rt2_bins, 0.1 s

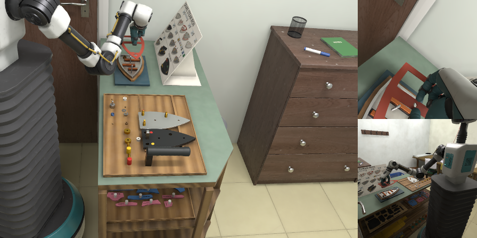R 552 -319 136, -1 1 -100, 89 46 0, 5, tips 18 32 107, 18 59 108, 6 44 66, -10 41 59, -22 40 53. Base. Camera -1000 -847 979, 78 13 -61, 26 -96 13

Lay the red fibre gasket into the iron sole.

0 129 128 121 128 128 126 255 128 128 128 128 128 128 128 128 128 128 128 128 128 128 128 128 128 128
